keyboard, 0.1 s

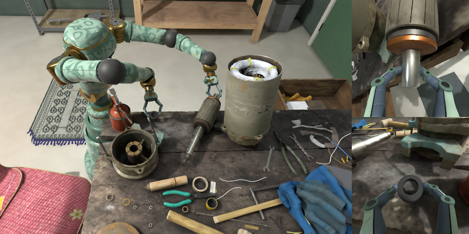R -63 731 617, 21 49 -85, -97 0 -24, 34, tips 0 -23 96, 0 22 97. L 203 729 718, 22 71 -67, -74 57 36, 19, tips 0 16 96, 0 -14 96. Camera 1668, 3 77 64, 100 -4 0

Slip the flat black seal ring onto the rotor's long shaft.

R> x4 L> x15
